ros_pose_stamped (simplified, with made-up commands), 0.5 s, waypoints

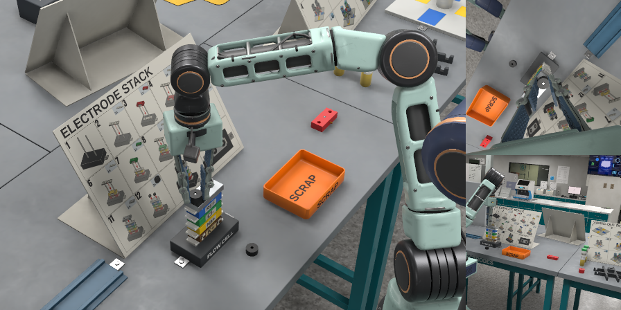R 481 80 167, 0 -1 -100, 61 79 -1, 24. Base. Camera -180 880 1182, 43 -61 -67, -81 -59 1
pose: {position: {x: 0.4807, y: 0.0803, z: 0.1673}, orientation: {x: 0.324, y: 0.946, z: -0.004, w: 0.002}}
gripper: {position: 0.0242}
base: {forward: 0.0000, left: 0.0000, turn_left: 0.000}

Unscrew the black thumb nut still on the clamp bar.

pose: {position: {x: 0.4807, y: 0.0803, z: 0.1673}, orientation: {x: 0.237, y: 0.972, z: -0.005, w: -0.002}}
gripper: {position: 0.0164}
base: {forward: 0.0000, left: 0.0001, turn_left: 0.000}
